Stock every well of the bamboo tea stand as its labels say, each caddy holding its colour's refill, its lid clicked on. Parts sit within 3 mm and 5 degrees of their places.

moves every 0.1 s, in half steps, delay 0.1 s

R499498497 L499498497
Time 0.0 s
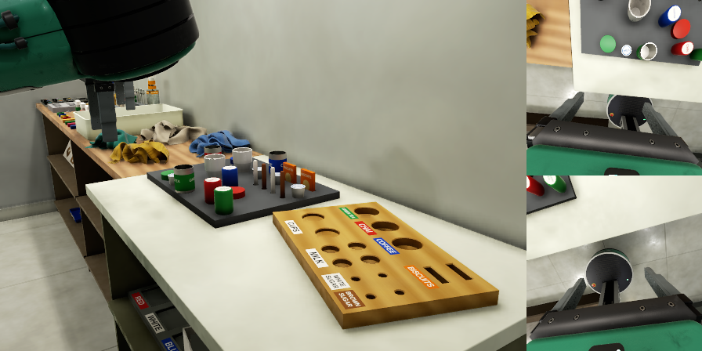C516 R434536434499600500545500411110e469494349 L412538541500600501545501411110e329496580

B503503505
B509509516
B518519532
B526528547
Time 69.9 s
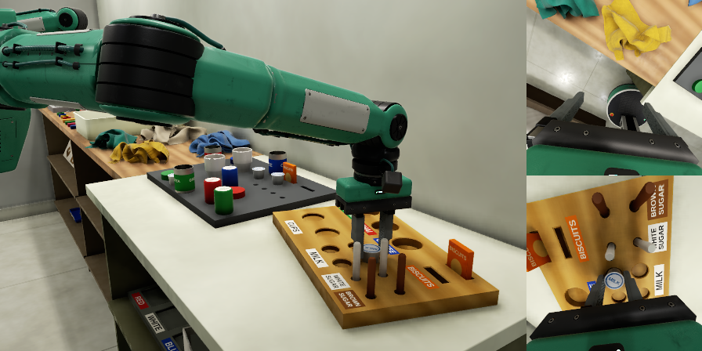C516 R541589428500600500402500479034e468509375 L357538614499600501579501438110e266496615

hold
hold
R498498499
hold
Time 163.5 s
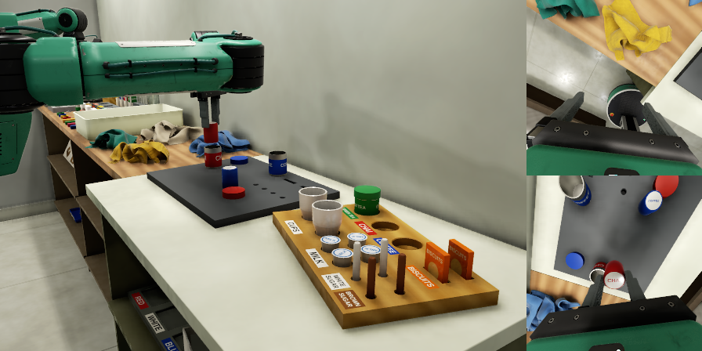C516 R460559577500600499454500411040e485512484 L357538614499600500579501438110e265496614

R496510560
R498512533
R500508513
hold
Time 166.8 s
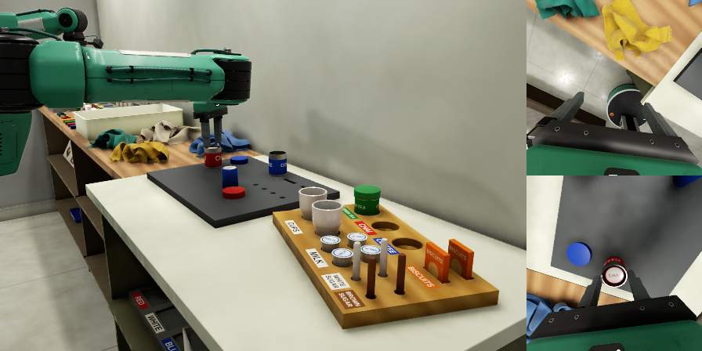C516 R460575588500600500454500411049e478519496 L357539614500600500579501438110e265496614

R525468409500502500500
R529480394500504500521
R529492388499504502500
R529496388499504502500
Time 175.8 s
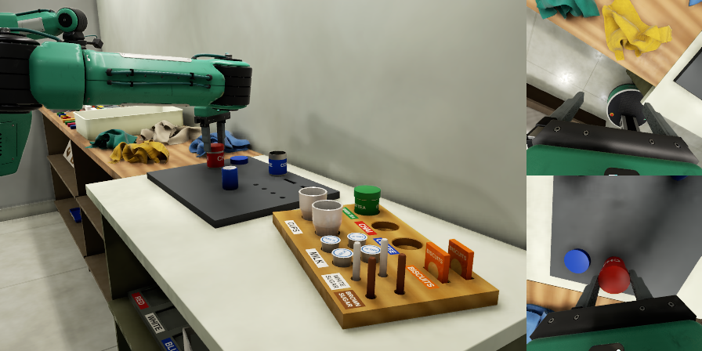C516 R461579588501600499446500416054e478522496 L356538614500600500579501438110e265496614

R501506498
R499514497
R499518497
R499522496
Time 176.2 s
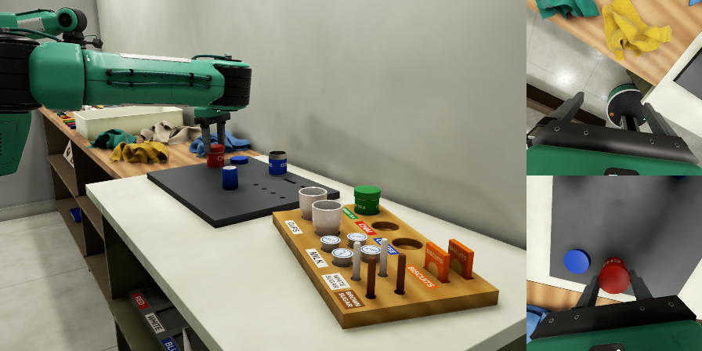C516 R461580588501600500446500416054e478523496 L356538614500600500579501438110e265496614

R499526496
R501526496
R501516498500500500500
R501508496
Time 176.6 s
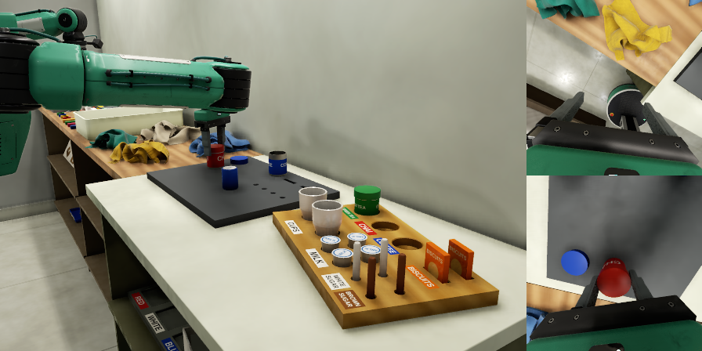C516 R461582588501600500446500416054e478524496 L356539614500600500579501438110e265496615

R501496496
R501478496
R499462497
R497456497
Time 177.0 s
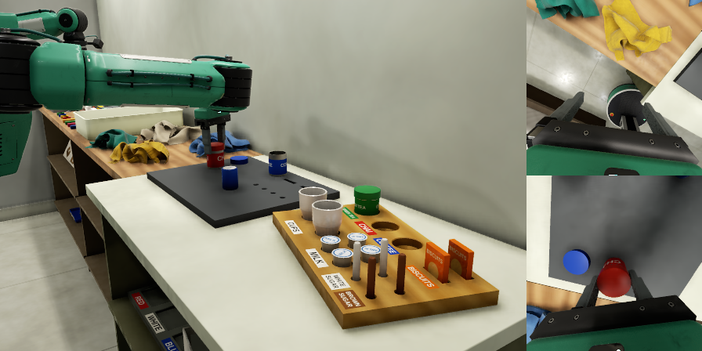C516 R461579588501600500446500416054e478523496 L357539614499600500579501438110e265496614

R499472496
R501488496
hold
hold
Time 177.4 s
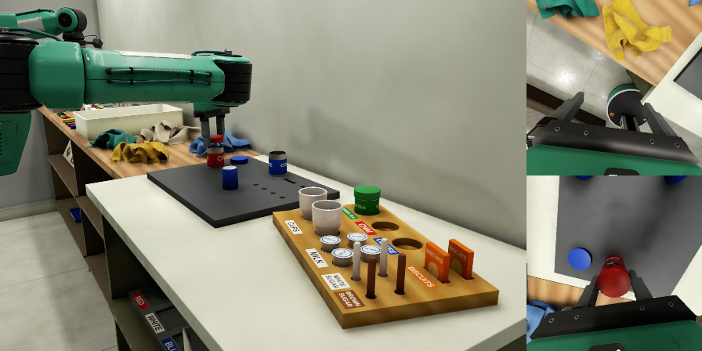C516 R461575588501600500446500416054e479520496 L357538614500600500579501438110e265496614

hold
hold
R499488497
R499478497499500497500
R498470499494500492500
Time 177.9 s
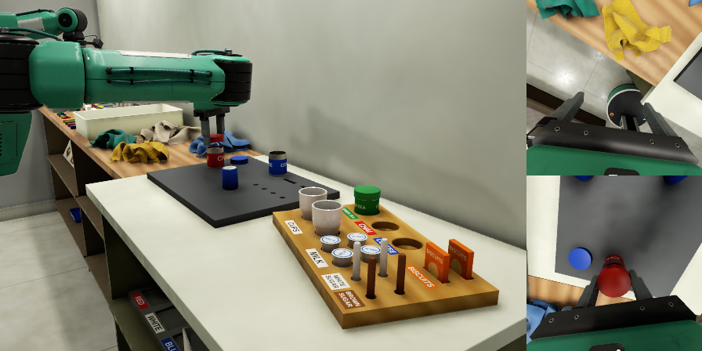C516 R461573588501600500446500416054e479520496 L357538614500600500579501438110e265496614

R496470501492500487500
R496482501489500482500
R496498501487500481500
R496510499490500486500
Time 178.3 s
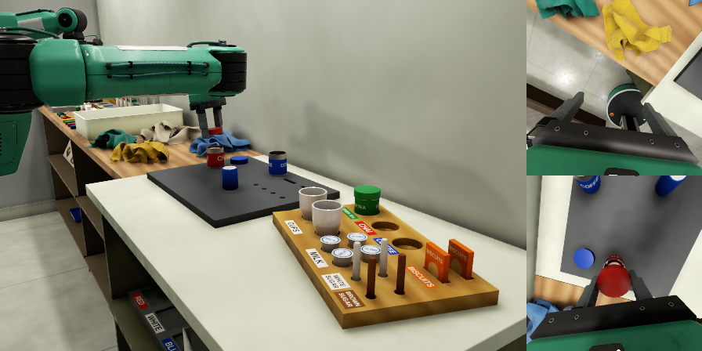C516 R460569588512599493446500416054e476515500 L356538614500600500579501438110e265496614

R499514497496500492500
R501510496499500496500
R501502498
R499498497
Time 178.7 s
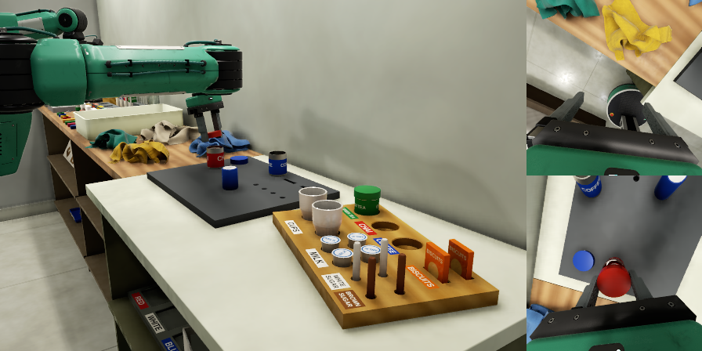C516 R460572588517598489446500416054e474515503 L357538614500600500579501438110e265496614

hold
hold
hold
R501518498
R501534496
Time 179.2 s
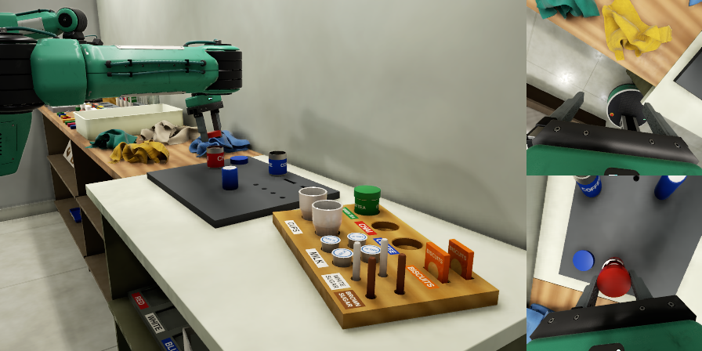C516 R460572588517598489446500416054e474515503 L357538614500600500579501438110e265496614

R503534497
R504522495
R509512492
R514504488501500503500
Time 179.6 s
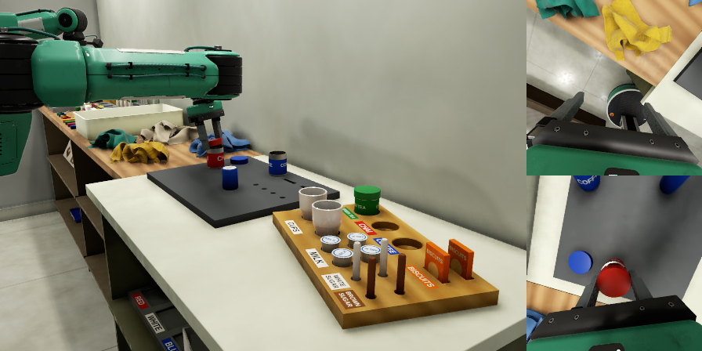C516 R460578588517598489446500416054e474518503 L357538614500600500579501438110e265496614

R512502489506500508500
R506506494510500516500
R503508497512500521500
R501510498514500521500
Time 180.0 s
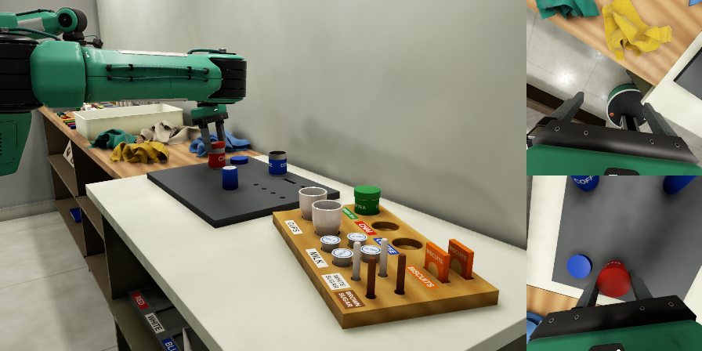C516 R462580587511599493446500416054e476520499 L357538614500600500579501438110e265496614

R499506496510500514500
R501500498505500506500
hold
R499498497
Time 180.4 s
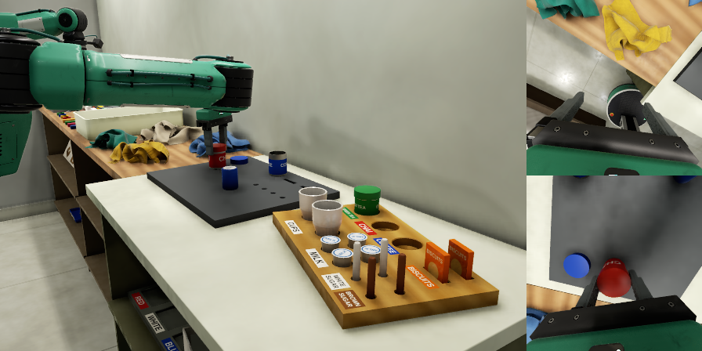C516 R463581587501600500446500416054e479523495 L357538614500600500579501438110e265496614

hold
R499502496
R499504497500500500512
hold
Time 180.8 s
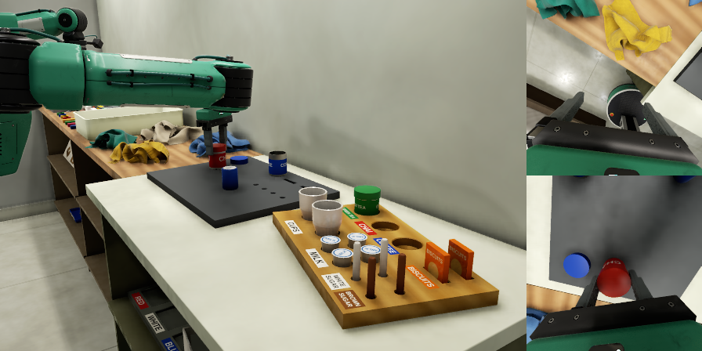C516 R462581587501600500446500416054e479523495 L357538614500600500579501438110e265496614

R501500498
hold
R501494498
R501472498
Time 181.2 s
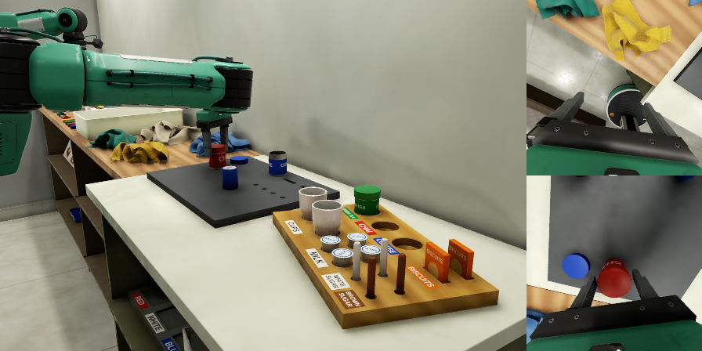C516 R462582587501600499446500416066e479524495 L357538614500600500579501438110e265496614

R499452497
R499460496
hold
hold
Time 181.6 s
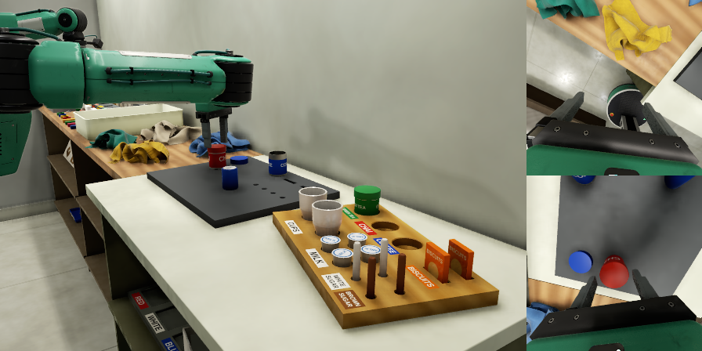C516 R462575587501600500446500416066e479520495 L356538614500600500579501438110e265496614

R501500498500500500460
R499498497500500500460
R499498497500500500462
hold
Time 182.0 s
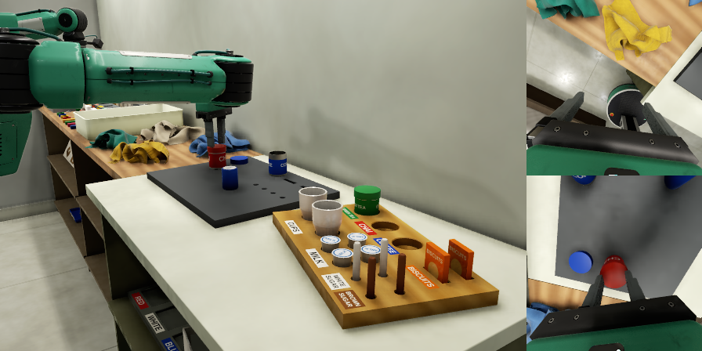C516 R462575587501600499446500416029e479520495 L357538614500600500579501438110e265496614

hold
R501504498
R501510498
R499516497
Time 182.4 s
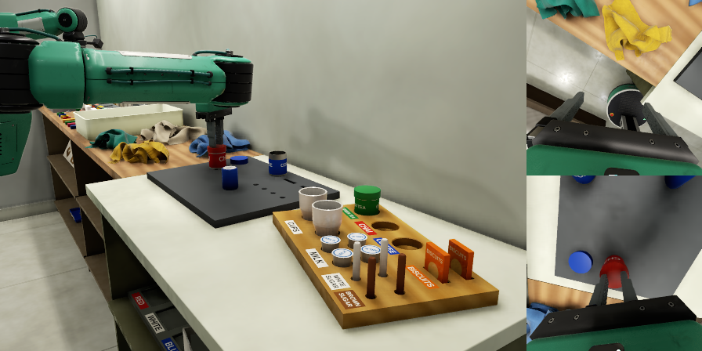C516 R462576587501600499446500416023e479520495 L357538614500600500579501438110e265496614

R501522496
R501530496
R501538496
R501538496
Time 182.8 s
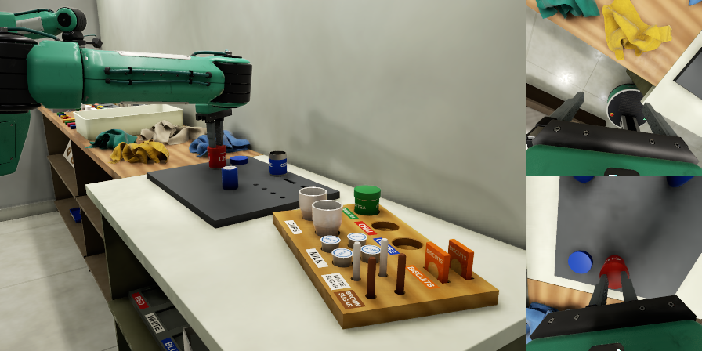C516 R462576587501600500446501416023e479521495 L356538614500600501579501438110e265496615

R501534496
R501516496
R501496496
R499492496
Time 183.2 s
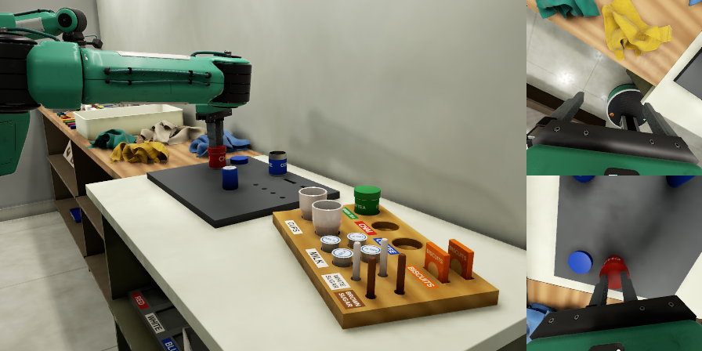C516 R462576587501600499446500416023e479521495 L356539614500600500579501438110e266496615

R499492496502500501540
R499492496502500501540
R499494496500500500540
hold
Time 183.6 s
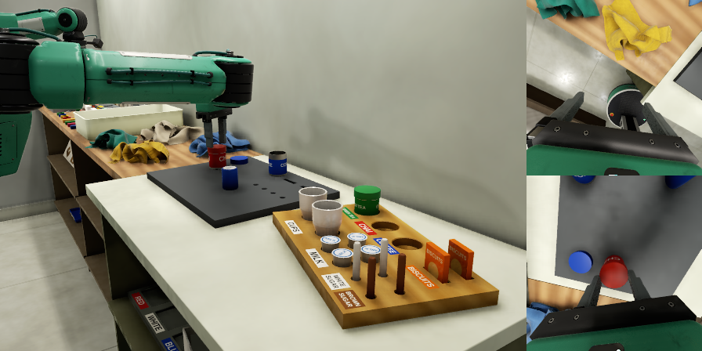C516 R462575587501600500446500416061e479521495 L357538614500600501579501438110e265496614

hold
hold
R501500498
R499510497
R499522497
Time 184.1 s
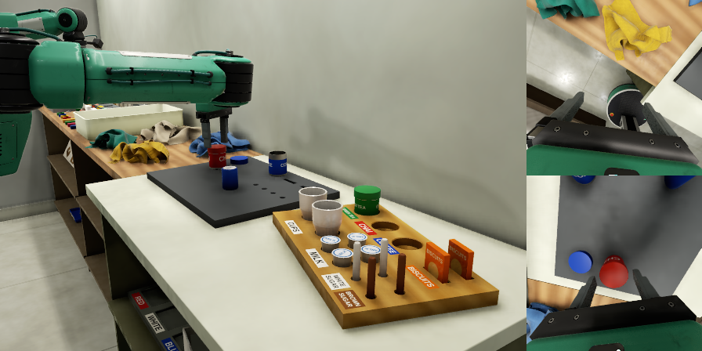C516 R462575587501600499446500416068e479520495 L357538614500600500579501438110e265496614

R501522498
R501514498
hold
hold
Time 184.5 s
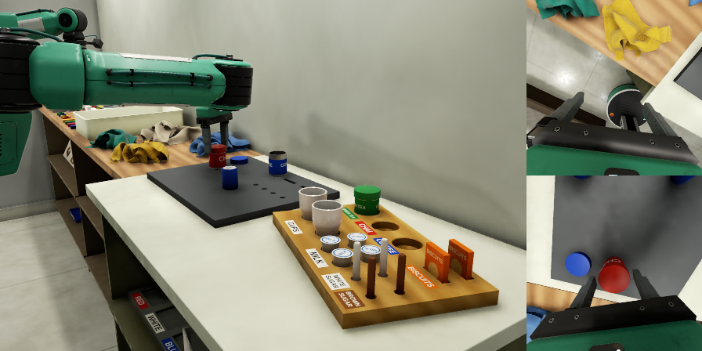C516 R462580587501600499446500416068e479522495 L357538614500600500579501438110e265496614

R501498496502500501460
R501498496502500501460
R501500498500500500460
R499498497500500500490
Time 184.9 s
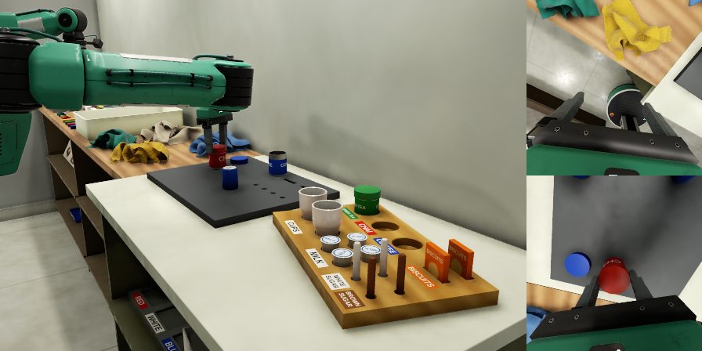C516 R463580587500600500446500416054e479523495 L357538614500600500579501438110e265496614

R499498497500500500490
R501500498500500500490
R501496498
R499478497
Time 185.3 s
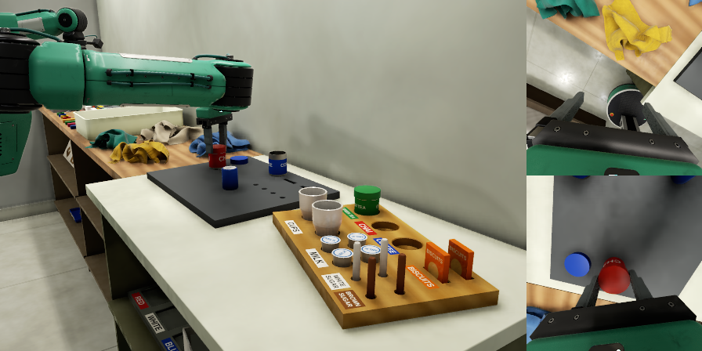C516 R462580587500600500446500416054e479523495 L357538614500600500579501438110e265496614

R499462497
R501468498
R501486496
hold
